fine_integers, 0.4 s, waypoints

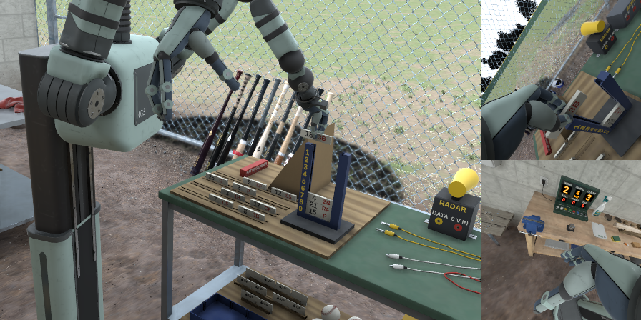R 398 -426 600, 48 -6 -88, -70 -63 -33, 81, tips 13 -10 103, 18 89 104, 3 90 105, -11 90 102. L 490 388 309, -1 0 -100, -46 -89 0, 3, tips 13 -31 104, 18 -48 106, 4 -47 105, -11 -46 102. Base. Camera 599 -1021 766, -22 90 -37, 96 26 7
39828,-42577,60041,-26122,12599,-7025,8060,1252,-1034,10329,1776,8898,10428,330,8962,10528,-1056,8989,10218,49009,38797,30885,30500,-7463,-101,338,1315,-3146,10447,1760,-4799,10560,375,-4689,10504,-1054,-4574,10238,0,0,0

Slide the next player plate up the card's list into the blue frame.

39829,-42564,60043,-26114,12597,-7033,8060,1251,-1032,10330,1776,8897,10428,329,8961,10529,-1056,8988,10219,53026,38270,30379,30516,-7482,97,0,1228,-4256,10047,1718,-4087,10317,356,-4353,10361,-1032,-4507,10190,-1,-6,-2
